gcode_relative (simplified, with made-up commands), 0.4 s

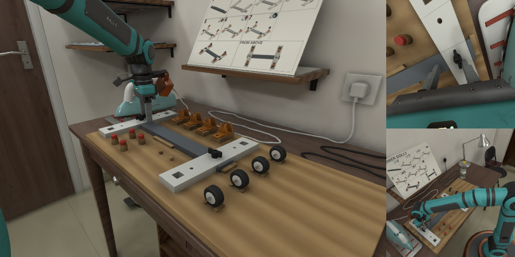R 423 472 815, 0 0 -100, -14 99 0, 52. Camera 315 -322 1084, 32 87 -38, 94 -35 -2

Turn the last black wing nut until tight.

G91 G1 X-19.2 Y-26.2 Z-1.1 A0.0 B0.0 C0.0 S51.7
